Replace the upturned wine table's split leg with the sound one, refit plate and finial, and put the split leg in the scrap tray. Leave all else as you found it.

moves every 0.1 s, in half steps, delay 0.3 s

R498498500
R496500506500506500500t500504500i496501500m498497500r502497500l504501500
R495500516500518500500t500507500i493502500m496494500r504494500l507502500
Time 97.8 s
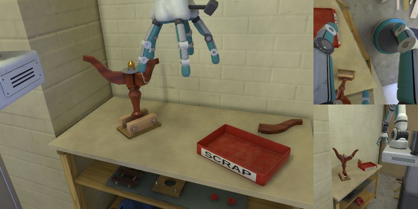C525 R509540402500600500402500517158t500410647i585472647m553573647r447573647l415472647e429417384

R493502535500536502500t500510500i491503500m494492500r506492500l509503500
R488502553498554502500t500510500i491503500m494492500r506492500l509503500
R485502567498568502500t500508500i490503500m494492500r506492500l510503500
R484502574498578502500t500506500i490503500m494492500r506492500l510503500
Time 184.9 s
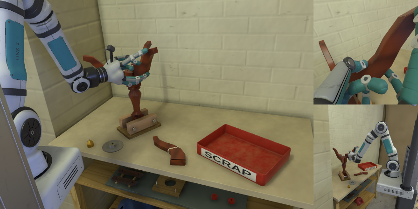C525 R476573505584500554521592466065t500494644i611464630m527542652r462553649l520506593e414488416

R500522502
hold
hold
R500502500
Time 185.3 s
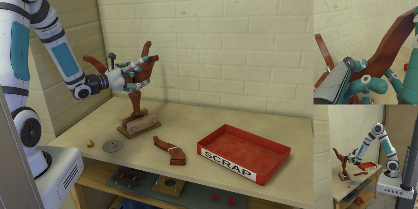C525 R477580505584501554521592466065t500493645i611464630m527542652r462552649l520506593e415491421

hold
Rt500500498m506508500r496506500
Rt500494500r494508499
Rm506508500r494508499
Rt500494500m506508500r495507499
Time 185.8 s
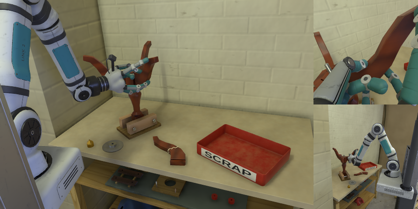C525 R476581505584501554521592466065t500493645i611464630m527542652r462553649l520506593e415492423

Rt500494500m504503499r496505500
Rt500493500m504502498r496504499
Rt500491502m504502498r497504499
Rt500492502r498502499
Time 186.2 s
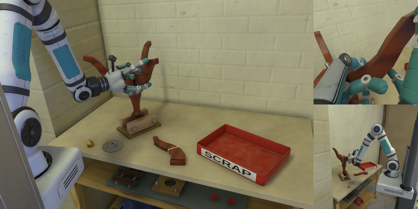C525 R476582506584500554522592466085t500487644i611464630m535552652r456562648l520506593e416492423

Rm503503498
Rm502503498
Rm502503498
Rm502502498
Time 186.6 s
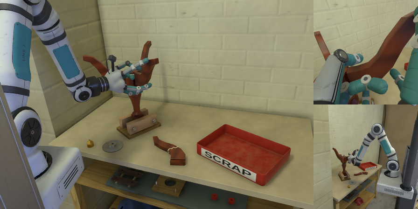C525 R476582505584500554522592466098t500477646i611464630m539554650r452566647l520506593e416492423

hold
R500498496m499498499
R489498491
R476498482
R462498473
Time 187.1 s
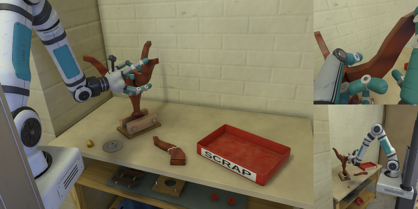C525 R476582505584500554522592466101t500476646i611464630m541556647r452566647l520506593e416492423

R455500467
R462498471
R472498480
R487498489
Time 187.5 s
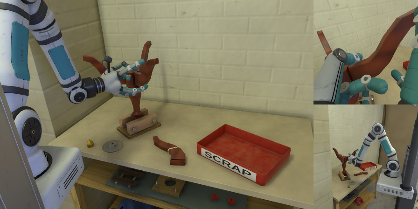C525 R471582502584500555522592466100t500476646i611464630m540555647r452566647l520506593e413491421

hold
R502500498
hold
R500500496500502502500t500493500i477507515l490497523
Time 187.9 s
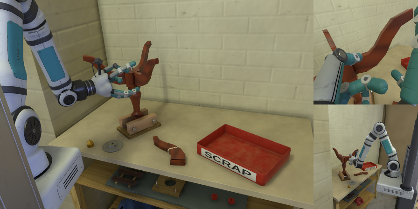C525 R465582498584500555522592466100t500476646i611464630m540555647r452566647l520506593e410490419

R498504494501504508500i470510517m498497500r503496500l450484554
R493510492501506516500i470510514m495494500r505494500l451484549
R485522487503510532500i479507505m494492499r506492499
R479536484504516546500i486505502m493491500r506491500
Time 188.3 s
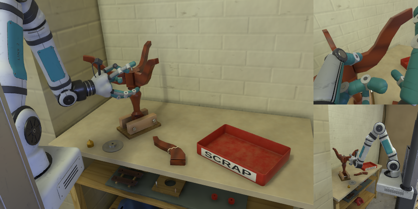C525 R465582498584501554521592466101t500474646i607465633m540555647r452566647l519506598e410490419

R474544482504522556500i489504501m494491500r506491500
R473550484505526560500i489503500m493491500r506491500
R473552488507528562500i489503500m493490500r507491500
R475552490507532562500i490503500m493490500r507491500
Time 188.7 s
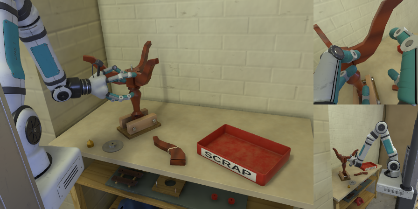C525 R462588496586518548498594467090t500469646i575476646m534547646r459557646l472491646e408488415

R475552490505534562500i490503500m493490500r507491500
R477554488505536560500i489504500m493490500r507490500
R477556488507540560500i489504500m497496500r507490500
R477560488507542558500i489504500m497496500r507490500
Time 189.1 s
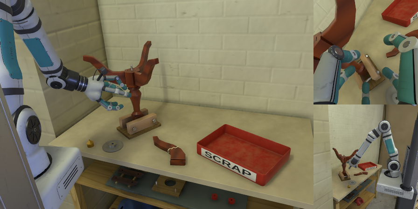C525 R455600493578554532451584477073t500469646i562480647m526536647r466546647l470490647e408486410

R477560490505544558500i489504500r507490500
R479562488504548556500i489503500r507491500
R479564488502550554500i489503500r503496500
R479564486500550554500i489503500r503496500
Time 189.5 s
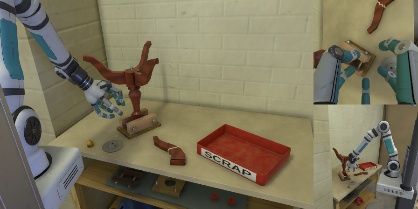C525 R449613490555582516417556500057t500469646i549484647m520528647r475535647l470490647e410487412

R479556488500546548500t500501500i498501499m498497499r502498499l502501499
R483548487499540540500t500506499i495502498m495493497r505493497l508503497
R487534491498528528500t500499500i497501500m500500499r501499500l499500500
R494520494499518516500m502502501
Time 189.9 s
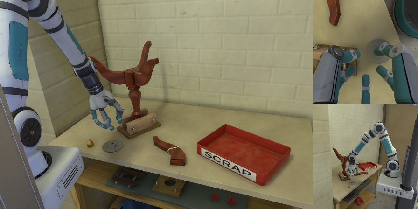C525 R443628488522598503408520533049t500469646i536488647m519526647r480527647l470490647e416490419

R496506496501508508500t500497501i497501501
Rm501502501
R500498498
hold
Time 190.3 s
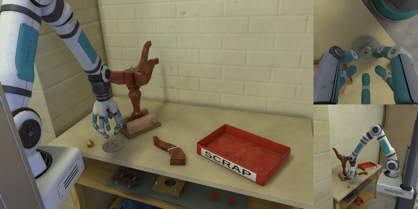C525 R440636486501600500415501553044t500469646i532489646m517524646r483524646l472491646e421494425

R502502498
R504520498
R506538498
R506552498
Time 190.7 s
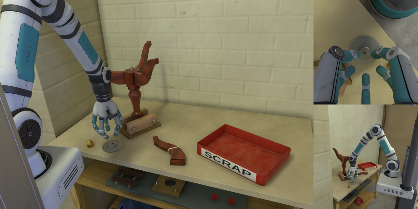C525 R440636486500600500416500554046t500469647i530490647m518526647r482525647l470490647e422494425

R504554498500500500500
R500542496
R500528496
R500514498
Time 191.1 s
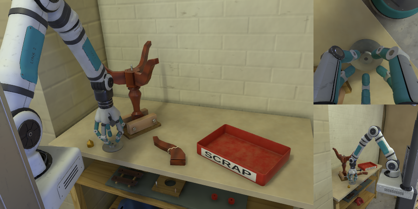C525 R441645486500600500416500554047t500469647i530490647m518526647r482525647l470490647e424498430

hold
hold
R500500498t500503500i497501500m498497500r502497500l503501500
Rt500505500i495501500m497496500r503496500l504501500
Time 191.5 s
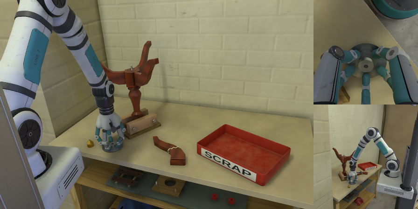C525 R441650486500600500416500554046t500469647i530490647m518526647r482525647l470490646e425501434

Rt500505500m497496500l505501500
Rt500505500i495502500m497496500r503496500l505501500
Rt500505500i495502500m497496500r503496500l505502500
Rt500505500i495502500m497496500r503496500l505502500
Rt500505500i495502500m497496500r503496500l505502500
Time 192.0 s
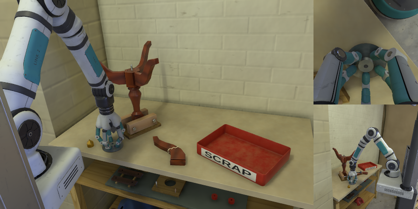C525 R441650486500600500416500554037t500474647i526491647m516522647r485522647l474491647e425501434

Rt500505500i495502500m497496500r500499500l505502500
R502500498t500500499i500500499m500499500l505502500
Rt500504498i494502497m497495497r504494497l505501497
Rt500511494i485505492m491486491r510485491l514504492
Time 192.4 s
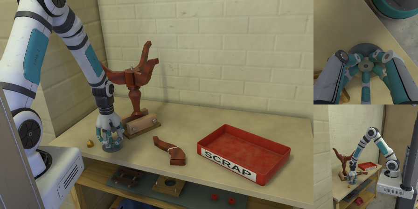C525 R441650486500600500416500554029t500478647i521493647m513518647r487519647l479493647e425501434

R500500498t500518491i476507486m485480485r515479486l521507486
Rt500519490i475508484m484478484r516479484l523507485
Rt500518490
hold
Ri477509485
